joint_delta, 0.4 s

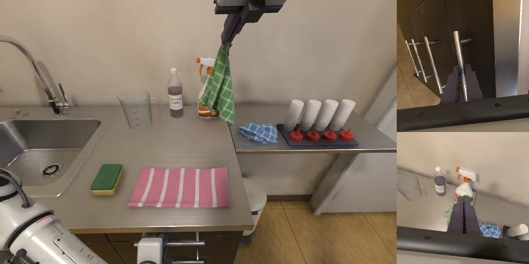R joints 116 21 -86 73 75 -73 -136, 681 -74 1289, 75 15 -64, 20 -98 1, 2. L joints 72 24 -128 127 11 -91 35, 382 101 804, 67 0 -74, 74 1 67, 12. Torso joints 395. Base. Head 0 37. Camera 157 0 1378, 80 0 -60, 0 -100 0

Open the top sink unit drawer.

R501502500504500499502501 L497499502514509489496488 B500500500
